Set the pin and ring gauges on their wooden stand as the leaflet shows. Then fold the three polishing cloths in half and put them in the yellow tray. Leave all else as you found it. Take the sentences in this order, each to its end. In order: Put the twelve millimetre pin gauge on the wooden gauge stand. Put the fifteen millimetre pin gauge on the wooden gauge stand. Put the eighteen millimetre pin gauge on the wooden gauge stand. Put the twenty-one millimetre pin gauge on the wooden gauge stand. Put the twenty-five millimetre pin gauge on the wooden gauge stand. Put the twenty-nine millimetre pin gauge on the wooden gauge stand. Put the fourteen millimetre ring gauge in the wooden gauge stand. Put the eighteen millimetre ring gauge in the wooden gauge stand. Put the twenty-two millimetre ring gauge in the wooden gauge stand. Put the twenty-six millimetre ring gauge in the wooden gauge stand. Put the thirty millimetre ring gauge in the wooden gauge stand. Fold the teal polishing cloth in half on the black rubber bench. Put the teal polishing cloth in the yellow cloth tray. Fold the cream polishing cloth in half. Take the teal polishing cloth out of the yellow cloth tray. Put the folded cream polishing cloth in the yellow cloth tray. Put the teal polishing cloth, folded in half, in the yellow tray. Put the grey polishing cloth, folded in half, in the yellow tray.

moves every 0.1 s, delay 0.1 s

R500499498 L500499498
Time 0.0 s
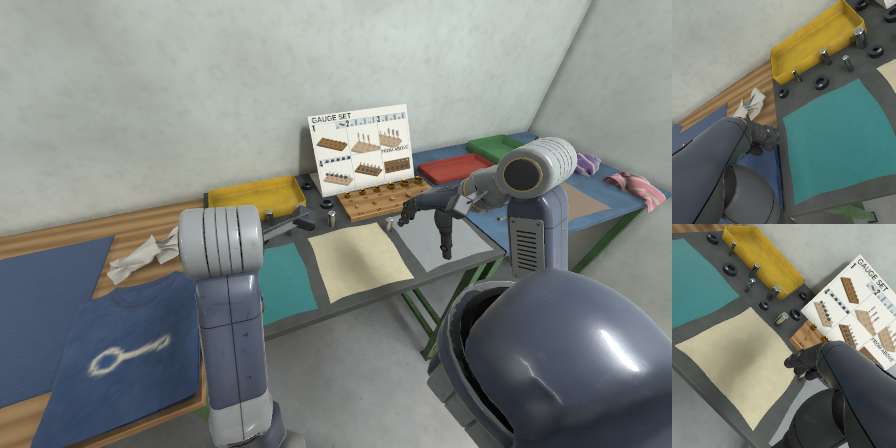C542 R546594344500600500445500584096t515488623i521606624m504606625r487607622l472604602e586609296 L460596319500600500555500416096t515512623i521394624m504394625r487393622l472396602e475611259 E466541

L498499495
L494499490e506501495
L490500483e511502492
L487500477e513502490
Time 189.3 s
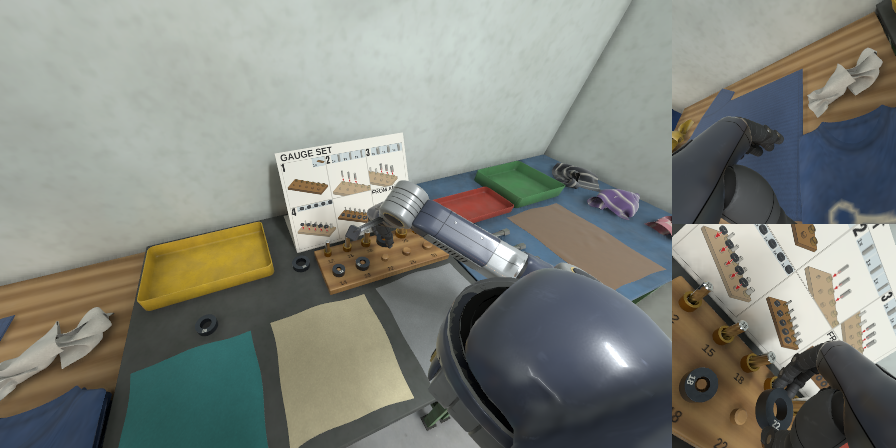C541 R535622373529595510467500594036t515519624i523570626m506570626r490543556l478541551e594592305 L360595239500600500571500429096t515512623i521394624m504394625r487393622l472396602e396598169 E466541

R504518500
R501514499
R501508499
hold
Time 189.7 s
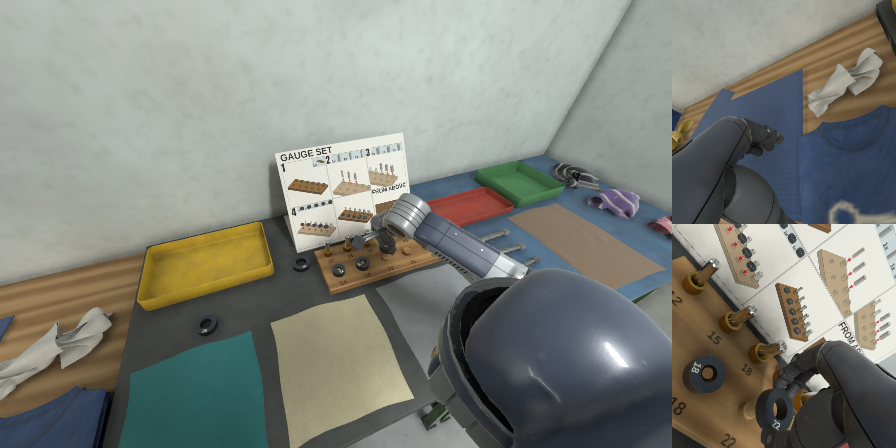C542 R537629373529595510467500594036t515519624i523570626m506570626r490543556l478541551e594596300 L360595239500600500571500429096t515512623i521394624m504394625r487393622l472396602e396598168 E466541

hold
hold
R500501499
R500505499500500501500e501500499
R500509499499500502500
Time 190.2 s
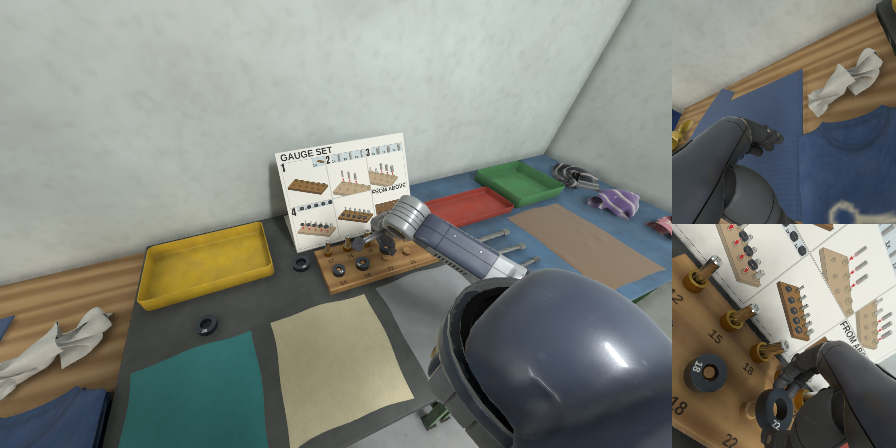C541 R537630373529595510467500594036t515519624i523570626m506570626r490543556l478541551e594597300 L360595239500600500571500429096t515512623i521394624m504394625r487393622l472396602e396598168 E466541

R501510499499500503500
R500509499499500503500
R500506499
R501503499500500501500
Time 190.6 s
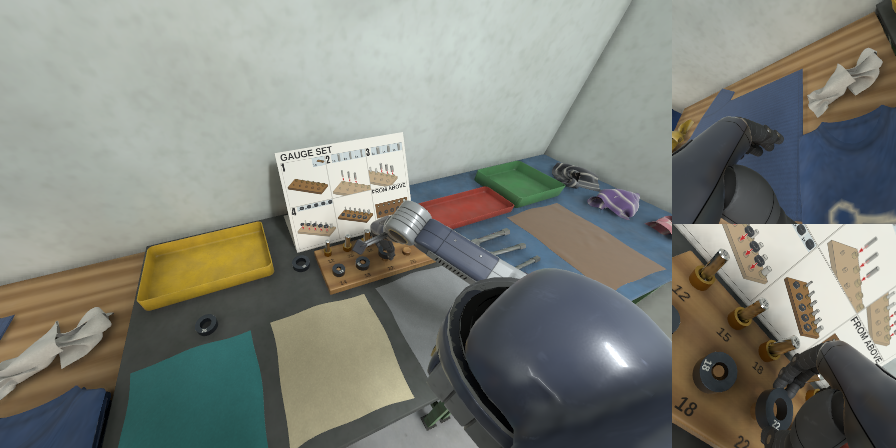C541 R536635373525596509467500594036t515519624i523570626m506570626r490543556l478541551e594598298 L360594239500600500571500429096t515512623i521394624m504394625r487393622l472396602e396598168 E466541

hold
hold
hold
R500499500
R500500500
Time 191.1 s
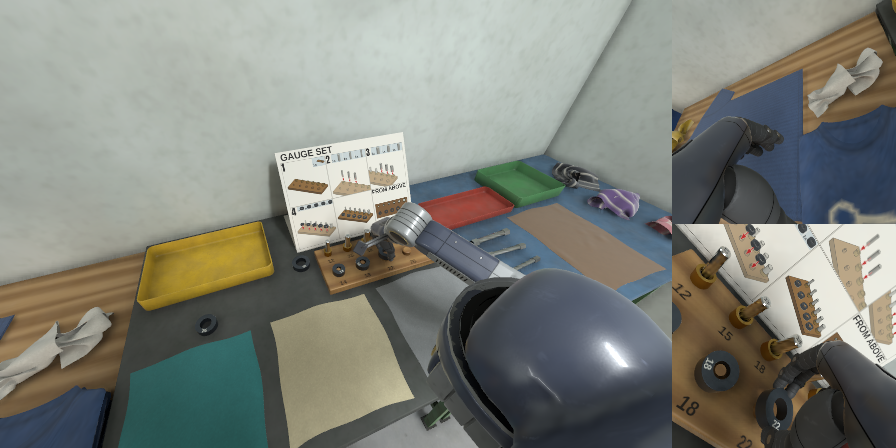C541 R537635373525596509467500594036t515519624i523570626m506570626r490543556l478541551e595599297 L360594239500600500571500429096t515512623i521394624m504394625r487393622l472396602e396598169 E466541

R500501500
R500503499
R500504499
R501504499
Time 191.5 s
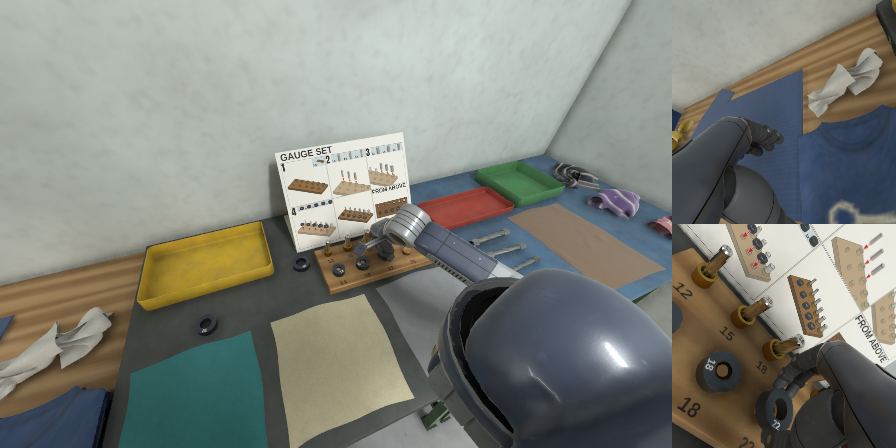C541 R536637373525596509467500594036t515519624i523570626m506570626r490543556l478541551e594599297 L360594239500600500571500429096t515512623i521394624m504394625r487393622l472396602e396598168 E466541

R501503499
R501504499
R500504499
R500504499
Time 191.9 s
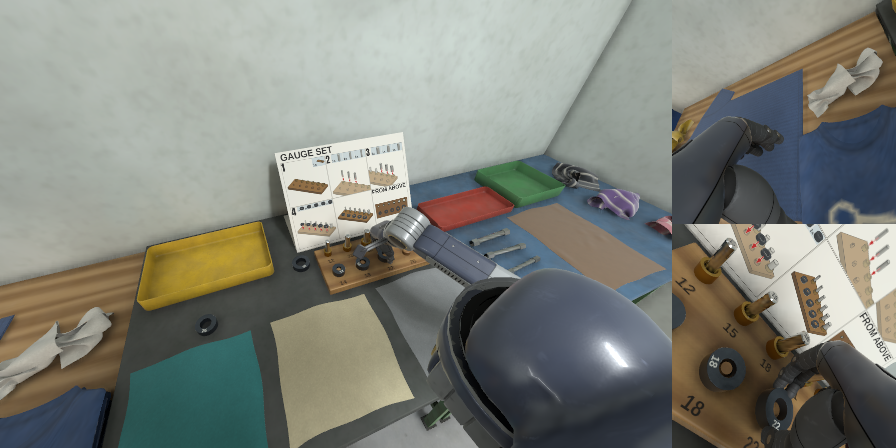C541 R537639373525596509467500594036t515519624i523570626m506570626r490543556l478541551e594600296 L360594239500600500571500429096t515512623i521394624m504394625r487393622l472396602e396598168 E466541

R500503499
hold
R500501499
hold
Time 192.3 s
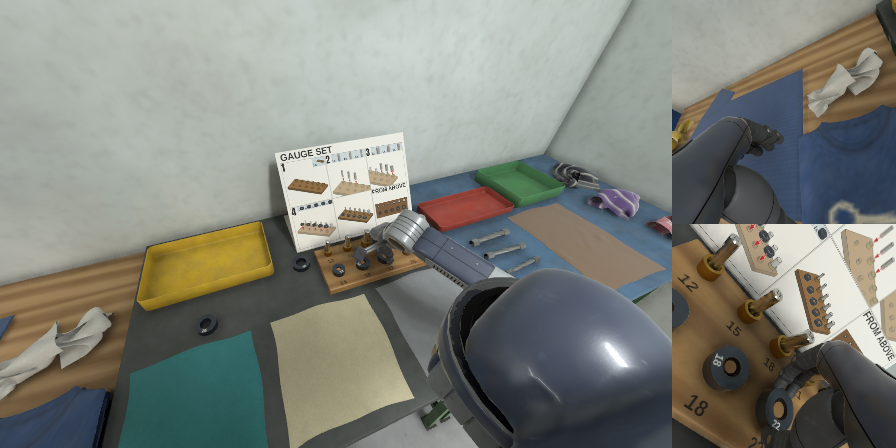C541 R537640373525596509467500594036t515519624i523570626m506570626r490543556l478541551e594601295 L360594239500600500571500429096t515512623i521394624m504394625r487393622l472396602e396598168 E466541

R500501500
hold
R500502499
hold
R500499500
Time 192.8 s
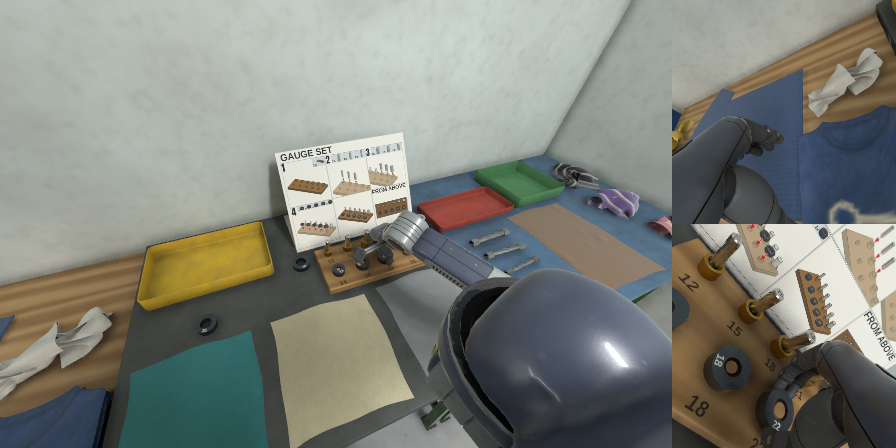C541 R536640374525596509467499594036t515518624i523569626m506570625r490543556l478541551e593602296 L360594239500600500571500429096t515512623i521394624m504394625r487393622l472396602e396598169 E466541

hold
R501500499
hold
hold
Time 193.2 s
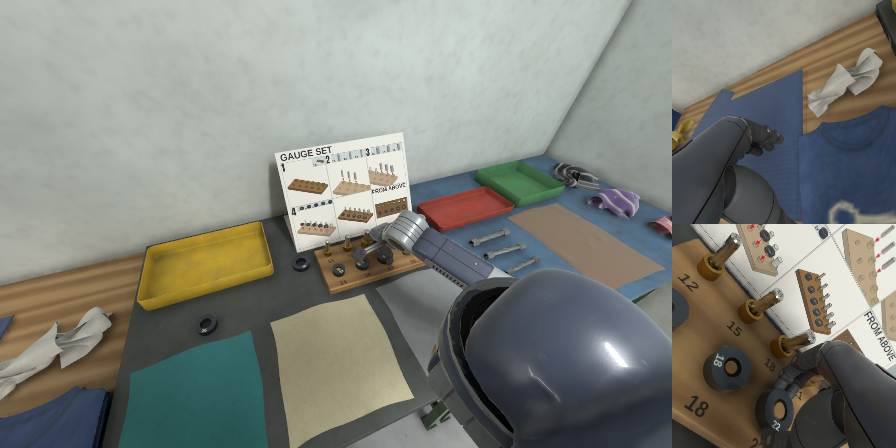C541 R536640374525596509467500594036t515518624i523569626m506569625r490543556l478541551e593602296 L360594239500600500571500429096t515512623i521394624m504394625r487393622l472396602e396598169 E466541

hold
Rt502522495i499490497m499491496
Rt500508499i500496499m500496499
Rt500499500i500501500m500501500
Rt500498500i500502500m500502500
Rt500497500i500503500m500503500
Rt500496500i500504500m500504500
Rt500494500i500511500m500508500r500499502l500499501
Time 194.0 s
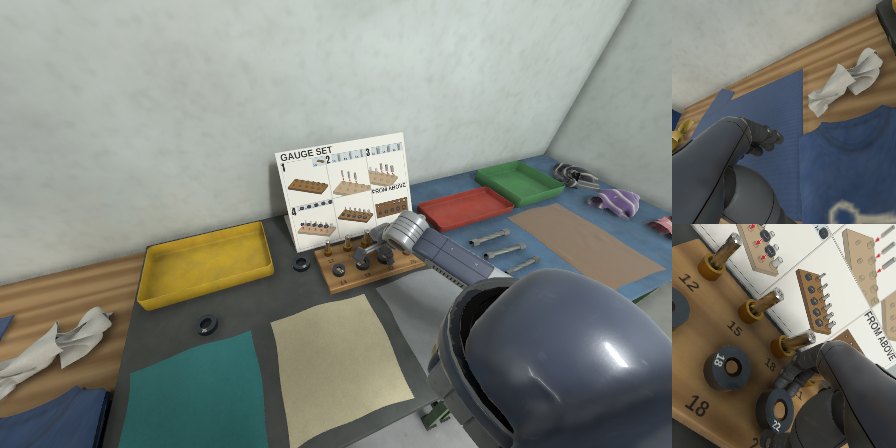C541 R537640374525596509467500594041t515516624i524572626m506572625r490543556l478541551e594602295 L360594239500600500571500429096t515512623i521394624m504394625r487393622l472396602e396598169 E466541

Rt500498500i500511500r500498506l501498505
Ri500510499r500499504l500499504
Rt500502500i500503499r500499507l500500504
Ri500498500l500499504
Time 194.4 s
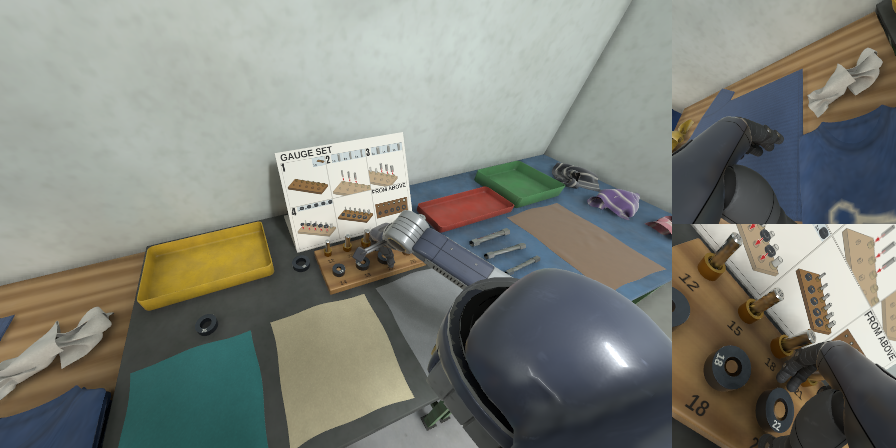C541 R537640374525596509467500594055t515512624i523583625m506580625r490541560l478540554e594602295 L360594239500600500571500429096t515512623i521394624m504394625r487393622l472396602e396598169 E466541

R500493499r500499505l501499504
R500486499i500497500r500500502
R500478500
R501471499i500499500
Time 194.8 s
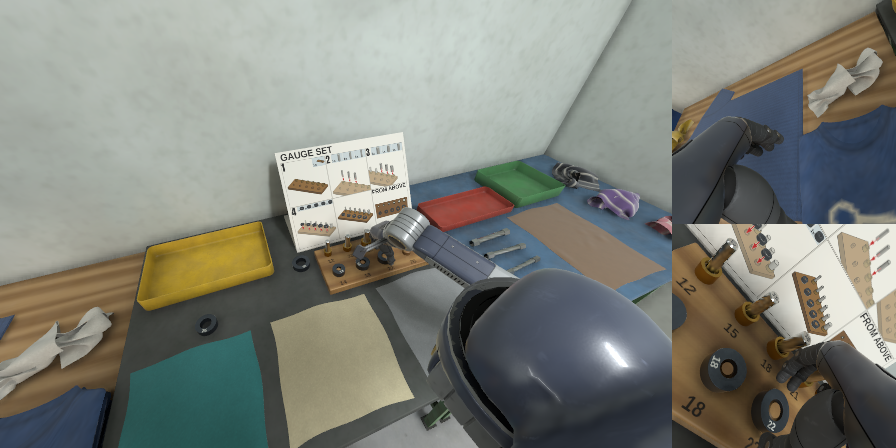C541 R536638374525596509467500594052t515513624i523581625m506580625r490540566l479539559e594601296 L360594239500600500571500429096t515512623i521394624m504394625r487393622l472396602e396598169 E466541

R501468499
R500469499e503482512
R500480499
hold
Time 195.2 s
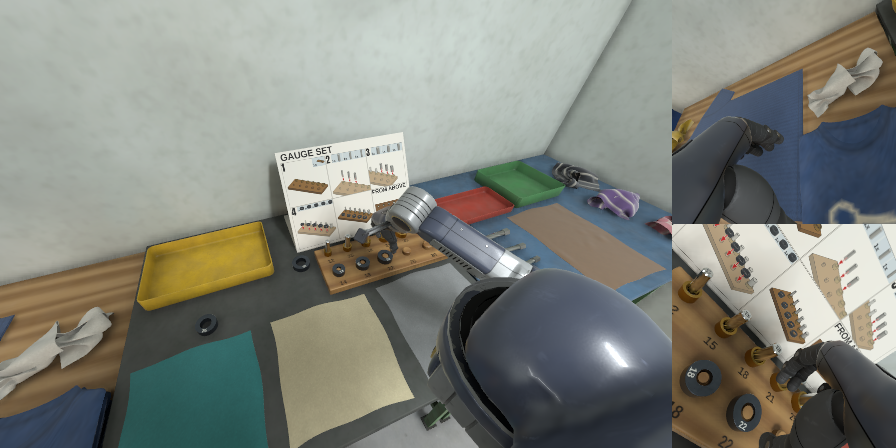C541 R536625373525596509467500594052t515513624i523580625m506580625r490540566l479539559e595594301 L360594239500600500571500429096t515512623i521394624m504394625r487393622l472396602e396598169 E466541

hold
hold
hold
R495499496499499501500t500497500i500504500m500504500
R488498493t500495500i500505500m500505500
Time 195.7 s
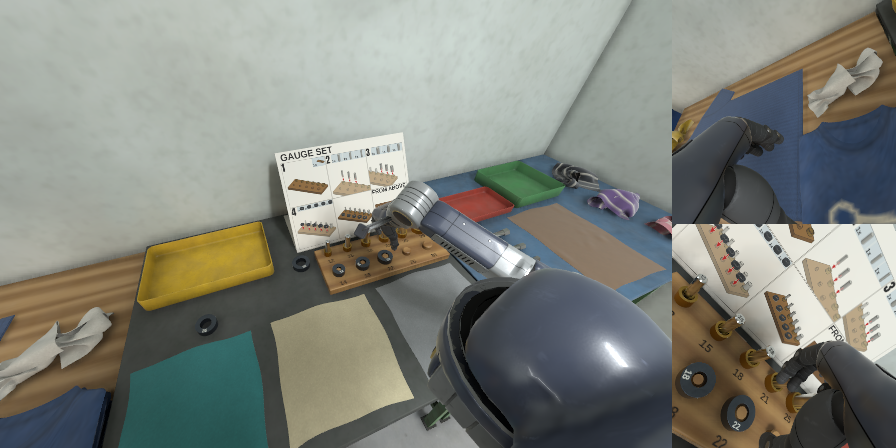C541 R536623373525597509467500594052t515513624i523580625m506580625r490540566l479539559e595593301 L360595239500600500571500429096t515512623i521394624m504394625r487393622l472396602e396598169 E466541

R481498490499498502500
R476498487499497503500
R473498484499497503500
R471498483498497504500e490501513
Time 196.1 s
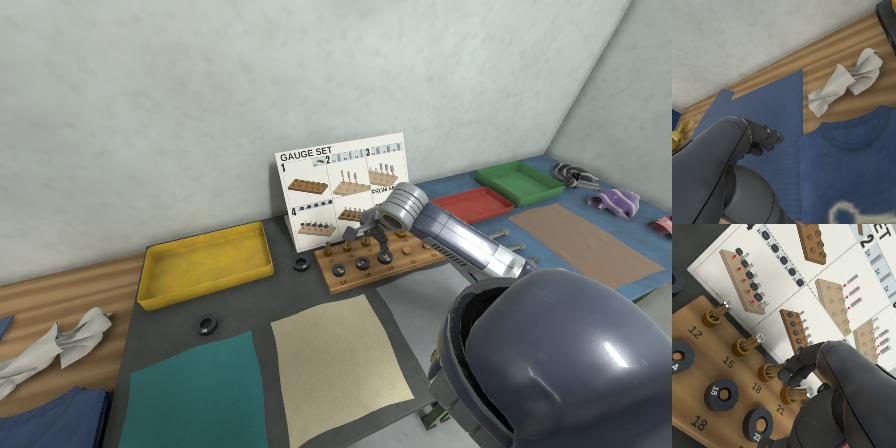C541 R527622369521597508463500593061t515509624i523585625m506585625r490540566l479539559e593595304 L360595239500600500571500429096t515512623i521394624m504394625r487393622l472396602e396598169 E466541

R470498483498496504500
R470497483498496504500
R470497483498496504500
R470498484498496504500
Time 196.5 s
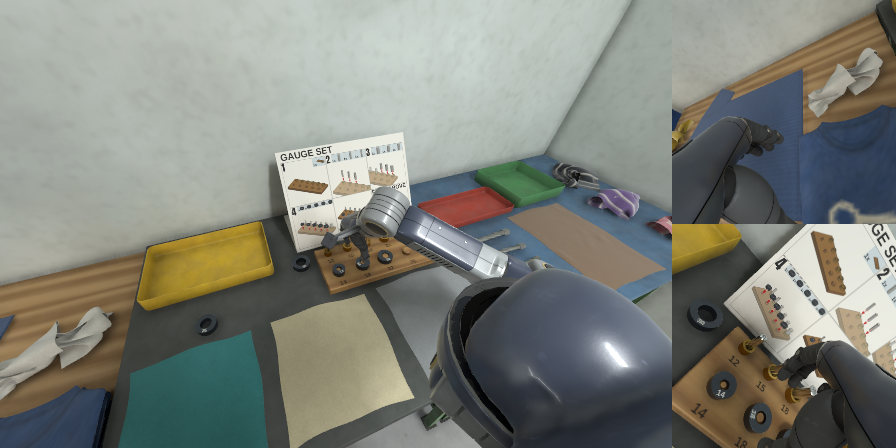C541 R513621362515599506458501591061t515509624i523585625m506585625r490540566l479539559e588596310 L360594239500600500571500429096t515512623i521394624m504394625r487393622l472396602e396598169 E466541

R470498484499497504500e484501515
R470498484499497503500e483498517
R470499485498497502500
R469500486499497502500
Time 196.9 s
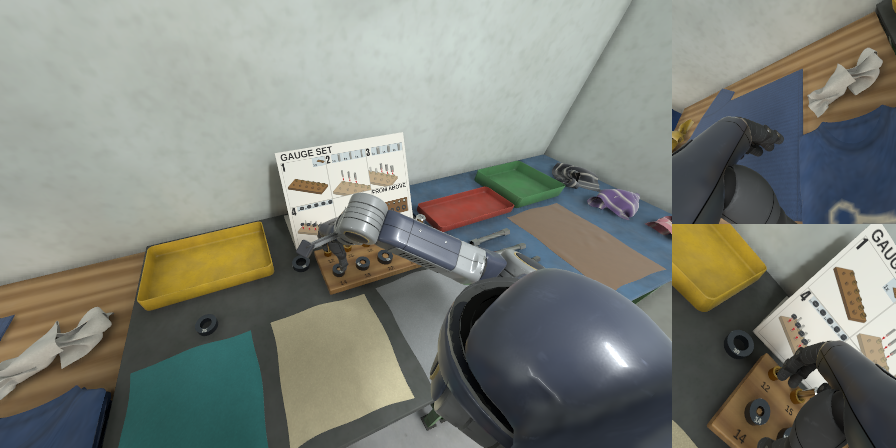C541 R499621355510599505454500589061t515509624i523585625m506585625r490540566l479539559e581596317 L360594239500600500571500429096t515512623i521394624m504394625r487393622l472396602e396598169 E466541

R468500486499497502500
R469501486499497501500
R469501486499496501500e474498516
R469501486499496502500e473497514
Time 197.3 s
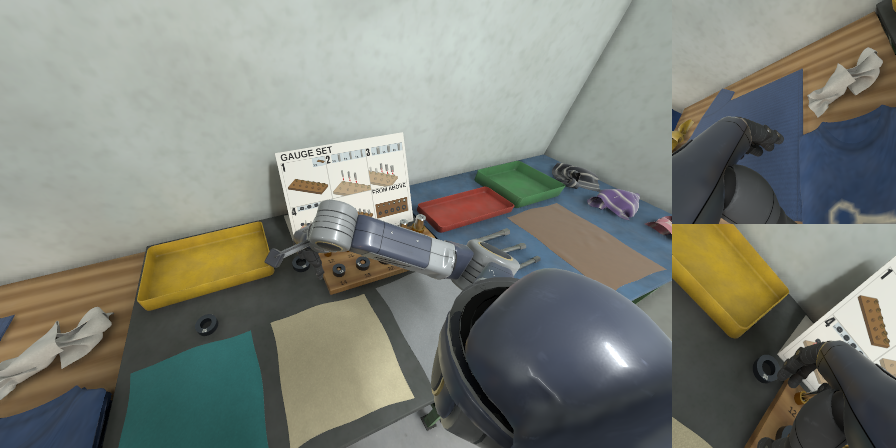C541 R485621350508600504449501586061t515509624i523585625m506585625r490540566l479539559e570597324 L360595239500600500571500429096t515512623i521394624m504394625r487393622l472396602e396598168 E466541

R469501487500497502500
R469501487500497501500
R469501487499497501500
R468500487499497501500
